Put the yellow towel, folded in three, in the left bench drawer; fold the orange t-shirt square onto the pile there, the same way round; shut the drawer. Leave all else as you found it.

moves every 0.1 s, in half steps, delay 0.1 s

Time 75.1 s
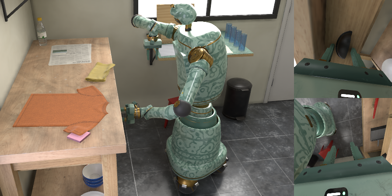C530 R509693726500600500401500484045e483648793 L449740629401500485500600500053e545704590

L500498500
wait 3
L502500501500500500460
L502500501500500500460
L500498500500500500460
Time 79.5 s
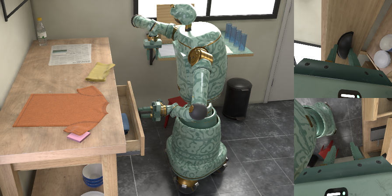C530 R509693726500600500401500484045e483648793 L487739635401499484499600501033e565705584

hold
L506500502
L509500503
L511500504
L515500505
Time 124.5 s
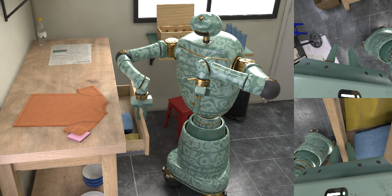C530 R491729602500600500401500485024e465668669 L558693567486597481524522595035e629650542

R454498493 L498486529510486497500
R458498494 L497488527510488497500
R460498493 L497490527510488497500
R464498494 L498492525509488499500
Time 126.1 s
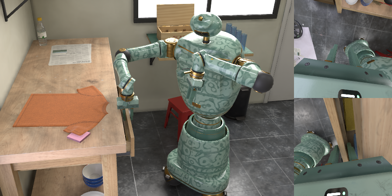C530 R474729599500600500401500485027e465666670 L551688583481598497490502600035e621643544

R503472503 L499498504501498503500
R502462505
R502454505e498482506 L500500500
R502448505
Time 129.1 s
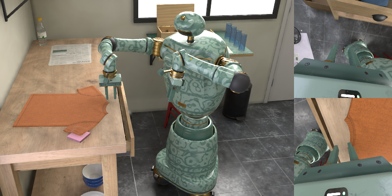C530 R450700606500600500401500488030e444650677 L525688586479598498492501600035e596643544

B523474493
B523473493
B523473493
B523473493
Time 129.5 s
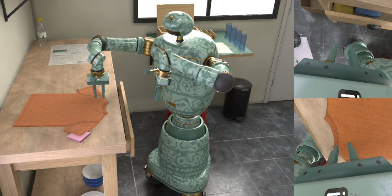C530 R434700609500600500401500490030e429650680 L509688587479598498494501600035e579643544

B523473493
B523473493
B523474493
B522474493
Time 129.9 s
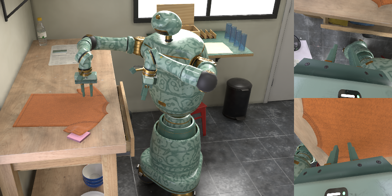C530 R418700613500600500400500492030e415650684 L492688589479598499496501600035e562643545

B521475493
B520476493
B520478494
B519479495
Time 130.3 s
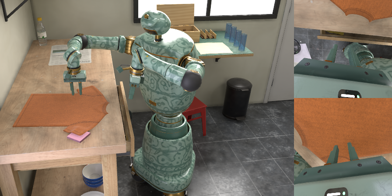C530 R403700616500600500400500494030e401650688 L477688592479598499498501600035e545643546

B517481495
R502498501 B515482495
B513484496
B511487497
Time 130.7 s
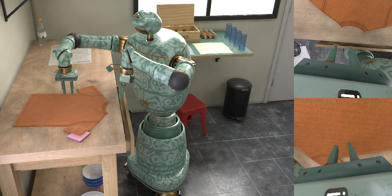C530 R392700619500600500400500495030e390650691 L465688593479598499499501600035e532643546

B509489497
B508491497
B506493498
B504496499
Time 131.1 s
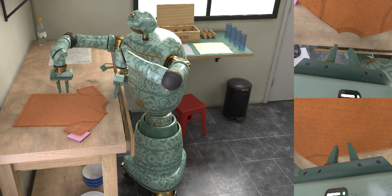C530 R385700621500600500400500496030e384650693 L459688595479598499500501600035e525643547

hold
hold
hold
hold
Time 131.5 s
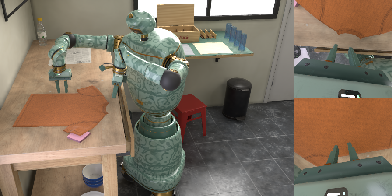C530 R385700621500600500400500496030e383650693 L458688595479598499500501600035e523643547

R499500502500502500500 L499500502
L499500504
R497498501500506500500 L495500509
R493498502500508500500 L494502513
R490500503500510500500 L490504516501500498500
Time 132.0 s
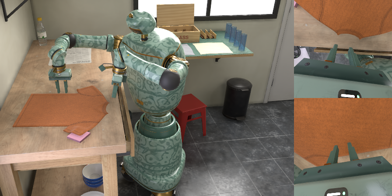C530 R384700621500600500400500498030e383650693 L457688595479598500500501600035e522643548

R490502505500514500500 L489504519
R487502506500516500500 L486504523499500497500
R485500506500518500500 L483504524499500497500
R484500505500520500500 L482506528
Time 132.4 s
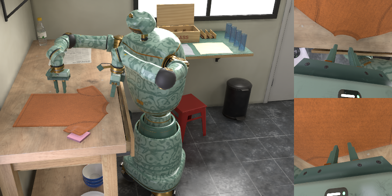C530 R382700622501600500400501507030e383651694 L455689599481598499500501600035e517642549

R481502506500522500500 L481508530501498498500
R481502506499524502500 L478508533501498496500
R478502507499526502500 L478508535
R478502507500526500500 L477508536499500497500
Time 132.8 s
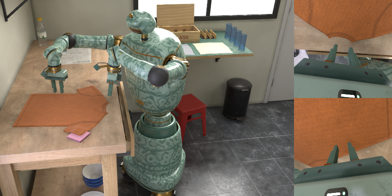C530 R378701623500600500403500523030e382652695 L451691605483599499499500600035e509640552

R478502507500528500500 L476510538499500497500
R477502507500530500500 L474510540501500496500
R476502509500530500500 L473510541501500496500
R476502509500530500500 L471510541
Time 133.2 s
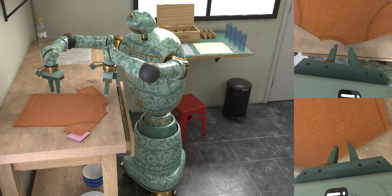C530 R373701624500600500409500542030e382653696 L445693613486599499499501600035e500639558

R474502508500532500500 L470510543499500497500e453508532
R474502508500532500500 L470510543499500496500
R473502510500532500500 L470510543501500496500
R473504510501532503500 L472510543501498496500
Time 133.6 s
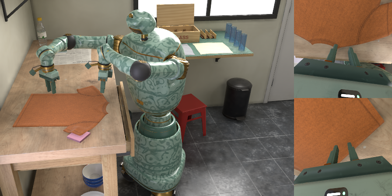C530 R368702626501600500421501562030e382654696 L439696621489599499499501600035e490640565

R474504508501534503500 L472512543
R474502508500532500500 L470512543501500498500
R474502508500532500500 L470510543501500496500
R474502508500532500500 L472510543499500496500
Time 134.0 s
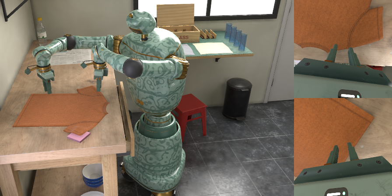C530 R362703628500600500438500579030e381655696 L433698630492600500498500600035e482641573

R477502507500530500500 L473510541499500497497
R476502509499528502500 L474510540501500498500
R477502507499528502500 L474508538501500498500
R478502507500528500500 L477508536501500498500
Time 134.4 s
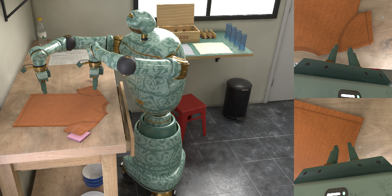C530 R356704629500600500457500590030e381656696 L427700639495600500498500600032e475642582

R478502507500528500500 L478508535501500498500
R481502506500524500500 L478508533501498498500
R482502504500522500500 L479508531501498498500
R484500505500522500500 L481506530501500498500
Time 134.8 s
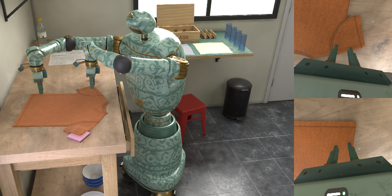C530 R352705630500600500475500597030e381656696 L422702646497600500498500600032e470643591

R485500506501520503503 L485506526
R487500506501516503500 L486504523501500498500
R490500505500514500500 L487504519
R490500503500512500500 L490504516
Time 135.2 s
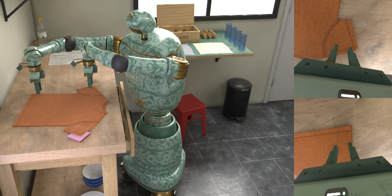C530 R348705632500600500489500599033e382657695 L418704651499600500498500600032e467645597

R493500502500510500500 L492502512
R496498501500506500500 L495500509500500500500
R497498501500504500500 L496500507
hold
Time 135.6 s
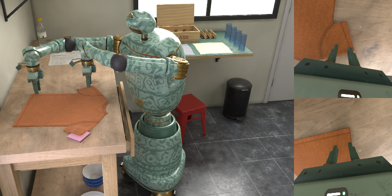C530 R346705632500600500496500600033e382657694 L416705654500600500498500600032e466646601

hold
hold
R497502501 L502502501
R492504504 L502504501
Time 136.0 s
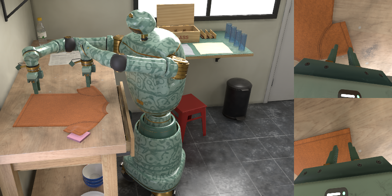C530 R346705632500600500497500600033e382657694 L416705654500600500498500600032e465646602

R488508504 L504510501
R484510505 L503512503
R484512505 L503514503
R486512504 L503514503
